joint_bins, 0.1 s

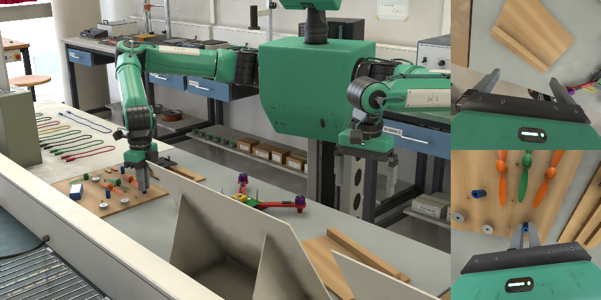R joints 106 49 -119 102 -84 72 -50, 585 -289 32, 0 0 -100, -99 -16 0, 12. L joints 105 63 -97 102 98 -95 -143, 564 383 171, 0 0 -100, -3 -100 0, 110. Torso joints 593. Base. Camera 1688 825 680, -76 -56 -33, -58 81 -4

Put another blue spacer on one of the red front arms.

128 128 128 128 128 128 128 0 128 128 128 128 128 128 128 255 128 128 128 128
